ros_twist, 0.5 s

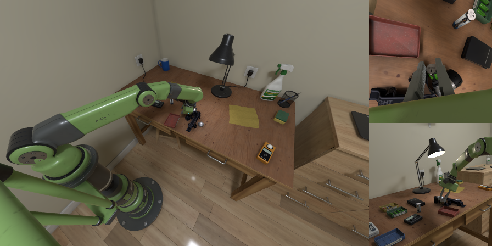R 567 -130 44, 16 46 -87, 79 47 40, 23. Camera 66 -441 631, 55 32 -77, 51 -86 0

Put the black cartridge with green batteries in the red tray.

twist: {linear: {x: -0.002, y: 0.003, z: 0.015}, angular: {x: -0.01, y: -0.07, z: -0.04}}
gripper: {position: 0.000}
